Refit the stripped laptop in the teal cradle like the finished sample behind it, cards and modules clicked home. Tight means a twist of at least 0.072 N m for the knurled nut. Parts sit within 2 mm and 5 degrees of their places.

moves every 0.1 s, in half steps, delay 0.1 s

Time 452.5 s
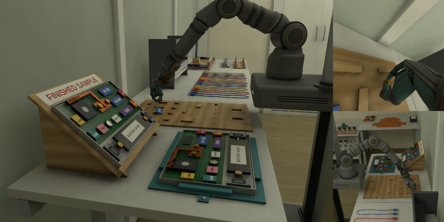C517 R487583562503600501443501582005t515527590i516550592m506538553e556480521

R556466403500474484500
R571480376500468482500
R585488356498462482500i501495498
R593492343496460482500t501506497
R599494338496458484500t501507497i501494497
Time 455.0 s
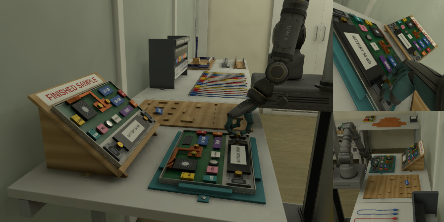C517 R553582450499600500400499496005t515527591i515550592m506538553e601464480

hold
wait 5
R498500502498502500500
R498500502494504497500
R498500504489506495500
hold
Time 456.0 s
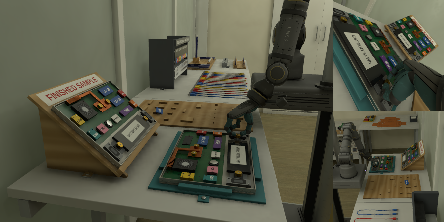C517 R553582450499600498400499497005t515527591i515550592m506538553e601464480

R498500504
R498504502
R498508502
R498510500
R498498502i501495498
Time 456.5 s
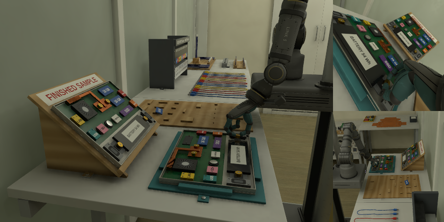C517 R552582450501600495400501498005t515527590i515550592m506538553e600464480

Rt501506498
Ri501494497
R500498502m500500499
hold
hold
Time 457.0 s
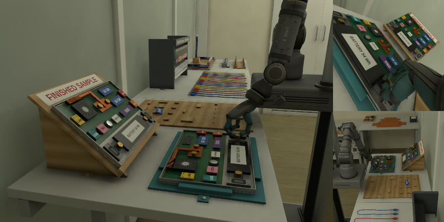C517 R552582450501600495400501499005t515527591i515550592m506538553e600464480

Rt500505498i500496498
hold
Rm500500501
hold
R498498502496500500500
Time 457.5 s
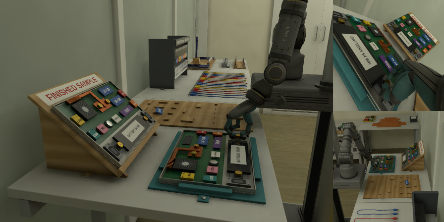C517 R552582450501600495400501498005t515527591i515550592m506538553e600464480

R500498500492500497500
R502498500490500497500
R502498500492500497500
R500500502
R500504502
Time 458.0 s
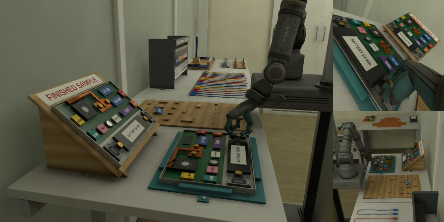C517 R553582450502600490400502498005t515527591i515550592m506538553e600463481

R500508502
R500510502
R498510502
R498510502
hold
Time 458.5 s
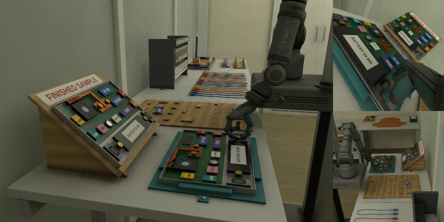C517 R553584450502599490400502498005t515527590i515550592m506538553e599465480

R498498502i501495497
R498498502t500506498i501494497
hold
Rm500500499
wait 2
Rt500505498i501495497
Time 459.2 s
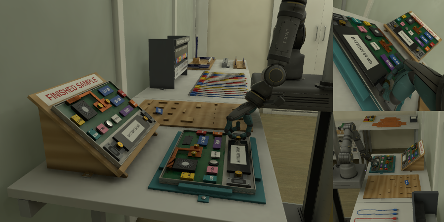C517 R553584450502599490400502498005t515526590i515550592m506538553e599465480

Rt500504498
Rm500500501
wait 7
Ri501496498
hold
Rt500503499i501497499
